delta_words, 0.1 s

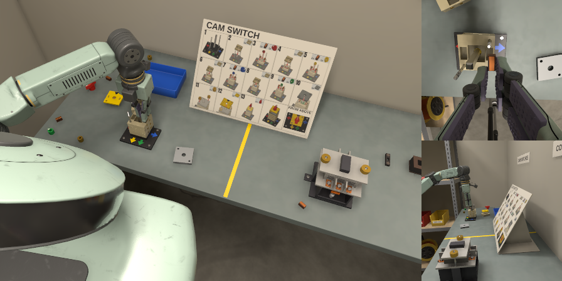R -187 754 658, 1 100 5, 96 0 -29, 10. Base. Camera 885, 2 80 59, 100 -2 0

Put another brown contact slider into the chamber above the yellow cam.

R left 3 down 24 away 2 tipaway 0 close 1 B500500500
